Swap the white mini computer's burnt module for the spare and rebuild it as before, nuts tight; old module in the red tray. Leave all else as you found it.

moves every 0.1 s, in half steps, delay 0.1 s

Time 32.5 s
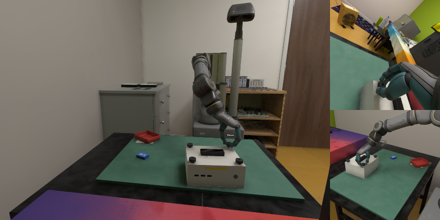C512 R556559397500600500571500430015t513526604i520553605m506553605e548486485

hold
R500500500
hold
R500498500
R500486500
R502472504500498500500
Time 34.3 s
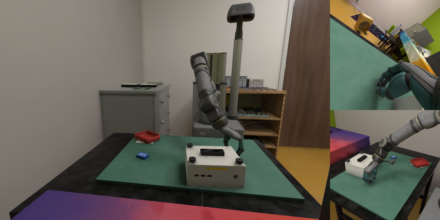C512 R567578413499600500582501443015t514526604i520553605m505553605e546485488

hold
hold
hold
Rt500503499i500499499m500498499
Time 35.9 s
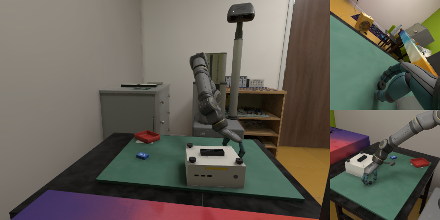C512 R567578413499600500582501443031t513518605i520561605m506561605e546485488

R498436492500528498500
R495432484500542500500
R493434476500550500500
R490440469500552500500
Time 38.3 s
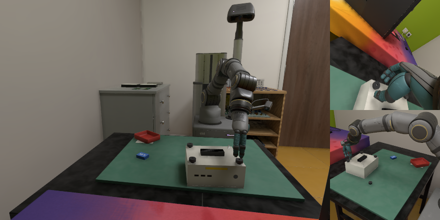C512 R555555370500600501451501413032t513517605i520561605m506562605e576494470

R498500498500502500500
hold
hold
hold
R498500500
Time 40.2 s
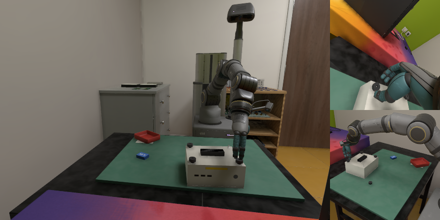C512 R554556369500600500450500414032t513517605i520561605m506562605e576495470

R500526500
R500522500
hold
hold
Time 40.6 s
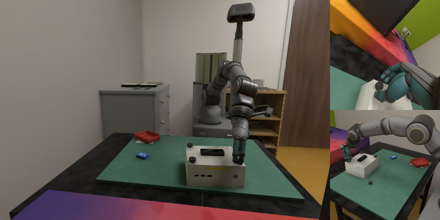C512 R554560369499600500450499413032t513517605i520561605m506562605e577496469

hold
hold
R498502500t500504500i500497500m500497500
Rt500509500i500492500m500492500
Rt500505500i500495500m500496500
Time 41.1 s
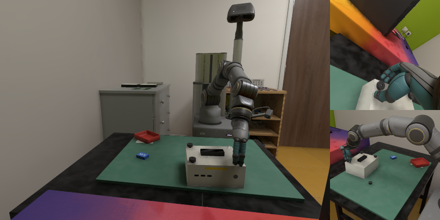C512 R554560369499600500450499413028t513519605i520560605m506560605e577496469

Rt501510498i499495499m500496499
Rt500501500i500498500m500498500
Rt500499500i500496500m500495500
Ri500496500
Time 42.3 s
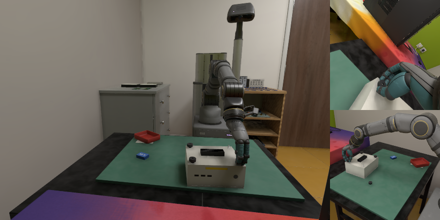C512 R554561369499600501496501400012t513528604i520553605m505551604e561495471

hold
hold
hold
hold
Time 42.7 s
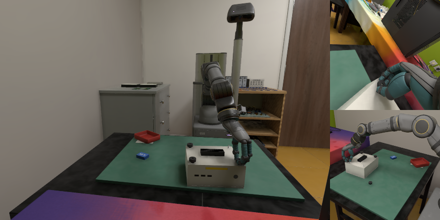C512 R554561369500600500517500401011t513527604i521551605m505551604e556497470

hold
Rt502522491i497490496m500491496
R500496500t500508498i499496499m500497499
Rt500499500i500501500m500501500
Rt500499500m500501500
R500498500t500499500i500502500m500502500
Rt500499500i500502500
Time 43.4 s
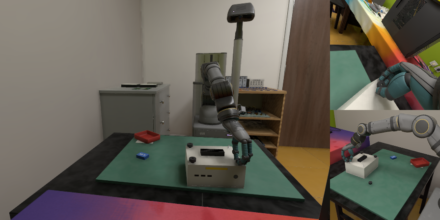C512 R554560369500600500517500401016t513525604i521553605m505553605e557497470

Rt500494500i500506500m500506500
Rt500491499i499507500m500509500
Rt500493499m500507500
Rt500497500
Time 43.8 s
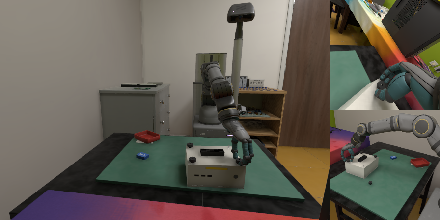C512 R554560369500600500517500401031t513517604i521560605m505561605e557497470

hold
Rm500500501
R500498498
R500498496
R500498492
R491500485
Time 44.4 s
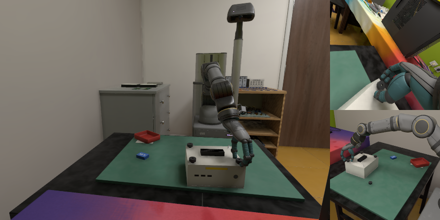C512 R555560369500600500517500401032t513517604i520561605m505562606e557497470

R478500475
R478500463
R485498453
R507498453t500501500
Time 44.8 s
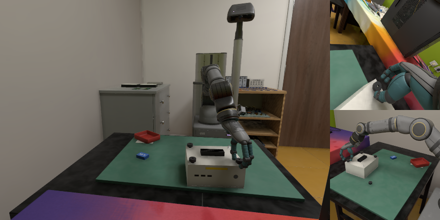C512 R552560365500600500517500401033t513516604i520561605m505562606e556504466

R528500462
R541500484
R547500507t502502500
R536500528
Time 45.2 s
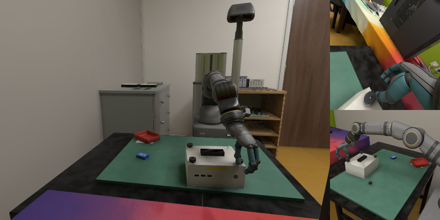C512 R556560359500600500517500401031t511518604i520561605m505562606e559509463

R517498545t503498501
R493498547
R470498540t501496501
R457498519t499496500
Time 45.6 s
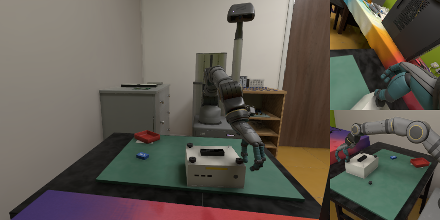C512 R558560365500600500517499401030t515519605i520561605m505562606e558499468

R452500495t498497500
R462498472t497498500
R479500457t496500500
R505498456t497502500
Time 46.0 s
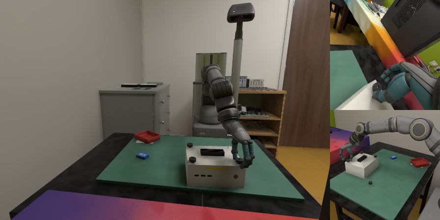C512 R552560365500600500517500401035t514514605i520561605m505562606e556504466

R528500464
R543498483t500503499
R546498505t501502499
R538498528t503501500
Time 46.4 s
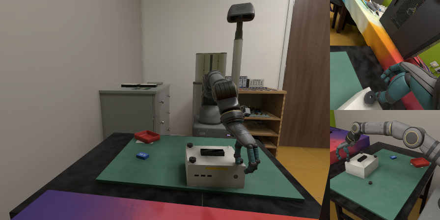C512 R555560359500600500517500401031t509518604i520561605m505562606e559509463

R519498543t504499500
R493500547t503497501
R470500540t502495501
R455500519t500495501
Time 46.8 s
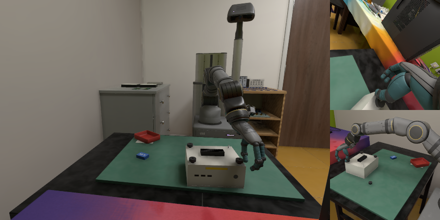C512 R558560365500600499517499401029t515520604i520561605m505562606e558500468

R452500497t498496500
R462498472t497498500
R479498457t497500500
R505498456t497502500
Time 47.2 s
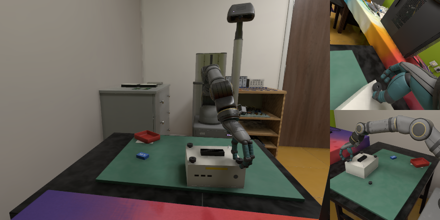C512 R552560365500600500517500401035t514514605i520561605m505562606e556504466

R528500464t498502500
R543500483t500503500
R546498505
R538498528t503502500
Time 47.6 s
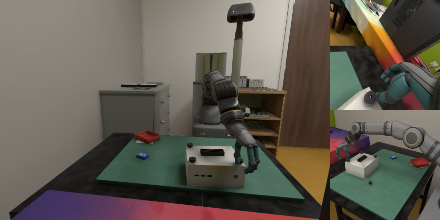C512 R555560359500600500517500401032t509517604i520561605m505562606e559509463

R519498545t504499500
R493500547t503497500
R470500540t502495500
R465500526
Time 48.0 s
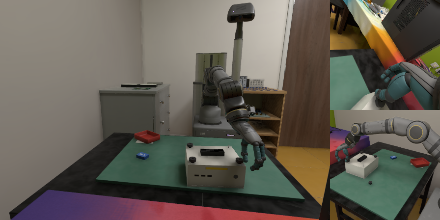C512 R558560365500600499517499401029t515520604i520561605m505562606e558500468

Rt498496500
R486498507
Rt497499500
Rt498501500
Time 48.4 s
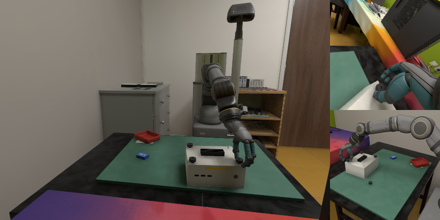C512 R555560367500600500517500401033t514515604i520561605m505562606e557498469

hold
Rt500502500
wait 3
R485498489
R475498477
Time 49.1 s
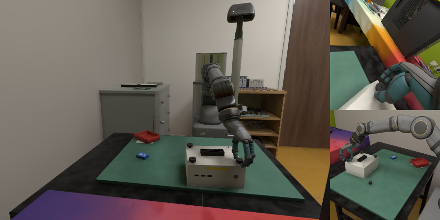C512 R555560367500600500517500401032t513517604i520561605m505562606e557498469

R476498461
R489500455
R515500457
R534500468
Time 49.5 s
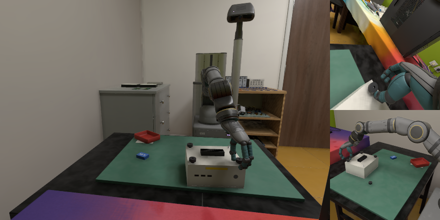C512 R552560362500600500517500401033t512516604i520561605m505562606e557507464

R546498491
R545500513t502501501
R530498534
R511500545t502498501
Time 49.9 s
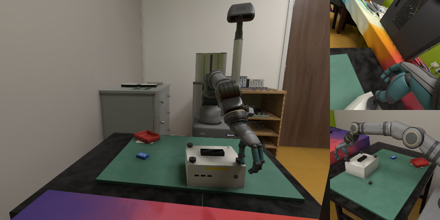C512 R558560360500600500517500401029t512520604i520561605m505562606e560505464

R485498545t501496501
R464498534
R455498511t499496500
R453500489t498497499
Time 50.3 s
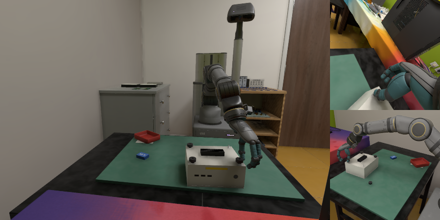C512 R557560367500600500517500401032t515517605i520561605m505562606e557499469

R468498466t497499499
R487500455
R513500457t498503500
R534500470
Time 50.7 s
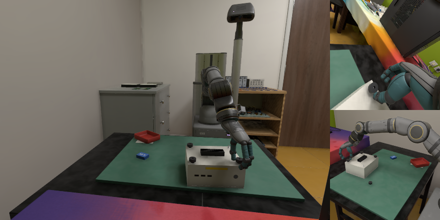C512 R552560362500600500517500401035t512514604i520561605m505562606e557508464

R544500491t500502500
R545498513t502502500
R530498532
R511500545t504498500
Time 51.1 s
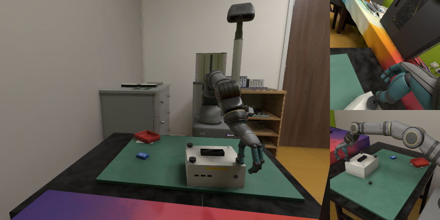C512 R558560360500600500517500401029t511520604i520561605m505562606e560506464

R485500545
R468500536t501496500
R469498522t499496500
hold
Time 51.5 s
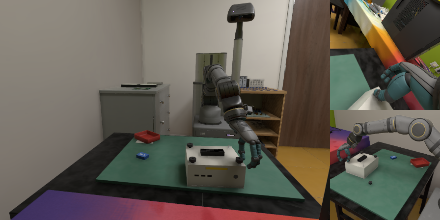C512 R556560366500600500517500401032t515517604i520561605m505562606e557499469

Rt498499501
R496500502t499501500
hold
hold
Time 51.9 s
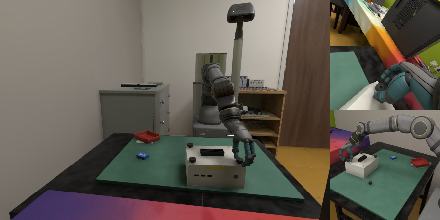C512 R555560367500600500517500401032t513516604i520561605m505562606e557498469

R498500508t499503500i500498500m500497500
R497500514t499508500i500496500m500494499
Rt500510500
Rt500504500i500496500m500495500
Rt500503500i500496500m500496500
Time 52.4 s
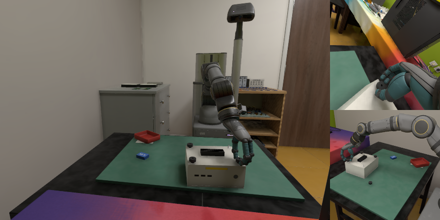C512 R554560369500600500517500401020t513524604i520557605m505556605e557497471

Rt500502500i500496500m500496500
Rt500499500i499500500m501500500
Rt500504499i499499500m500498500
Rt501508497i499497499m500497498
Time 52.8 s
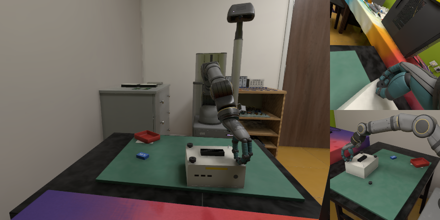C512 R554560369500600500517500401018t513524604i520555605m506554605e557497471

Rt501510497i499496499m500495498
Rm500496498
R500496500i500495499m500495499
R500494500t500508498
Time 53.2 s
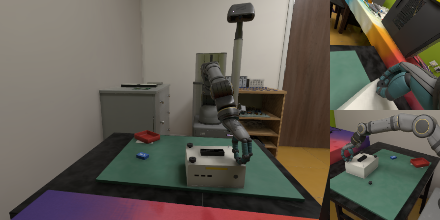C512 R554560369500600500517500401015t513526604i519554605m506553605e557497471

R500492500
R500490500
hold
hold
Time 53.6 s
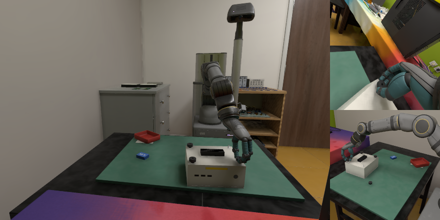C512 R554559369500600500517500401014t513526604i520553605m506552605e557496471

hold
hold
R500484502
R504470502500502500500
R522458501500510500500
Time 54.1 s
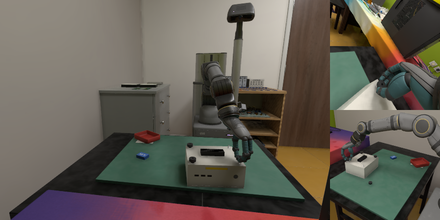C512 R554558369500600500517500401014t513526604i520553605m506552605e557496471

R546458499500518502500
R576486499500528502500
R594522500500536502500
R590570501500540500500
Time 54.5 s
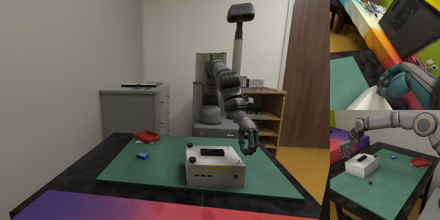C512 R562553369500600500507500400014t513526604i520553605m506552605e565493472

R572604502500542500500
R546618501500538500500
R526616502500532500500
R512590501498522500500
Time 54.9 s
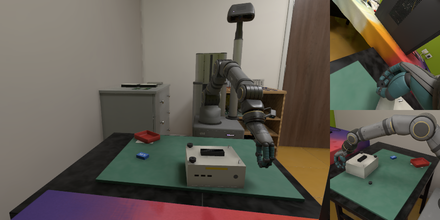C512 R573568369500600500486500401014t513526604i520553605m506552605e576496469

R504564500
R500536500
R500518500500502500500
hold
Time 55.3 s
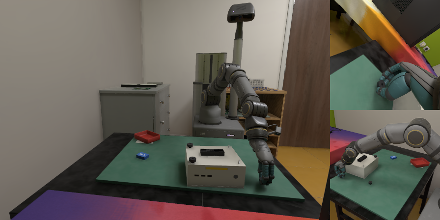C512 R574578369500600500479500402014t513526604i520553605m506552605e579499467

hold
hold
R498500502t501506498i499497499m500497498
Rt500502500i500499500m500499500
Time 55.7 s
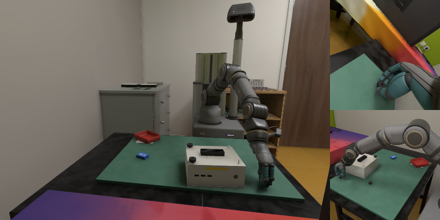C512 R574578369500600500479500402014t513526604i520553605m506552605e579499467

R498500500t500499500i500501500m500501500
Rt500499500i500501500m500501500
Rt500498500i500502500m500502500
Rt500498500i500503500m500503500
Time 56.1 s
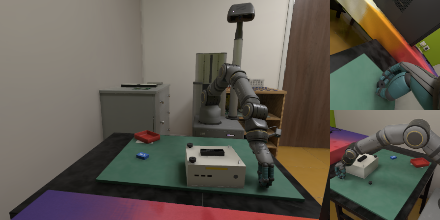C512 R574579369500600500479500402018t513524604i520555605m506554605e579499467

Rt500495500i500506500m500507500
Rt500495500
hold
Rt500498500
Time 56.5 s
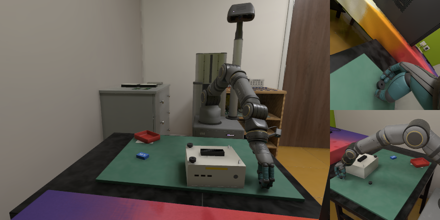C512 R574579369500600500479500402029t512519604i520561605m506561605e579499467

R500486502t500498500i500501500m500501500
R498466502
R498432500500504500500
R492402500500512500500
R470388502500524500500
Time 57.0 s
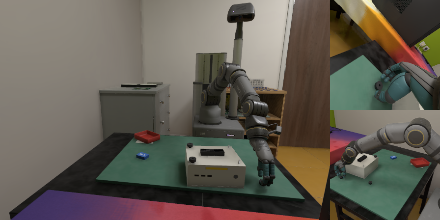C512 R574573369500600500478500402031t512518604i521561605m506561605e579496469

R444388503500536500500
R408408505500546500500
R384434507500550500500
R364460508500552500500
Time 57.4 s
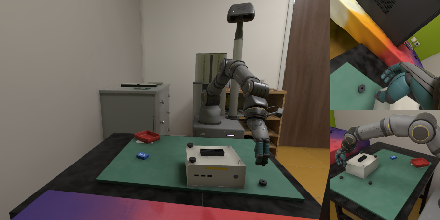C512 R565557370500600500461500408031t512517604i521561605m506561605e578493471

R356478507500552500500
R352490507500554500500
R352496507500554500500
R354498509500552500500
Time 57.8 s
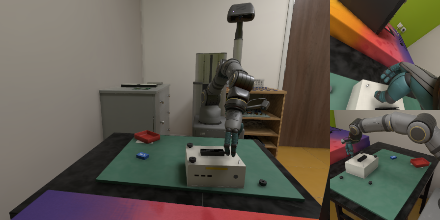C512 R544553370500600500437500423031t512517604i521561605m506561605e573497468

R364500508500548502500
R392506506500536502500
R424510505500522502500
R456510503
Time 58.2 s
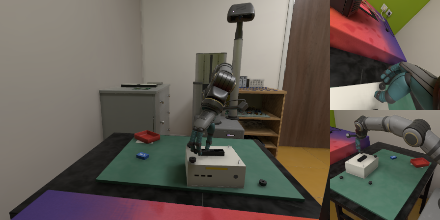C512 R524554371500600500420500440031t512517604i521561605m506561605e567504464

R478506501500504500500
hold
hold
hold
